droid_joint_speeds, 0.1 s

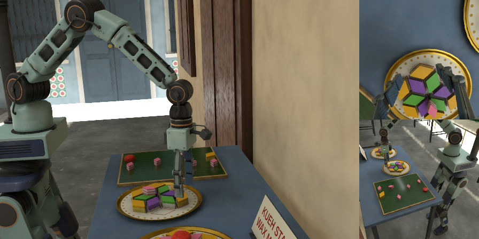R joints 33 48 11 89 -13 45 5, 527 -241 65, -1 -1 -100, -37 -93 1, 83. Torso joints 428. Base. Camera 489 -1303 524, 3 97 -24, 100 -5 -5

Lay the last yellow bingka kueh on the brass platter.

[-0.30, -0.13, -0.03, 0.10, 0.06, 0.01, 0.35, 0.40, 0.000, 0.000, 0.000, 0.00]
